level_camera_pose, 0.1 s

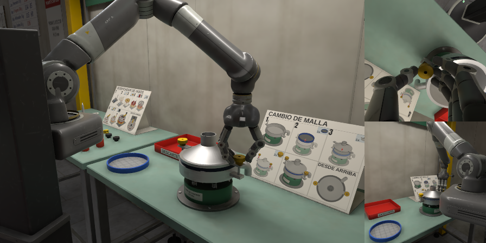R 183 347 879, 0 100 0, -98 0 22, 35, tips 0 -29 175, 30 25 178, 0 29 179, -30 27 178. Base. Camera 542, 0 25 97, 100 2 0
R546587470500600500402500522035t500500500i500500500m500500500r500500500 B500500500

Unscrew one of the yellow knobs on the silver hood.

R546587470500600500401500490017t500519493i500490497m500488496r500490497
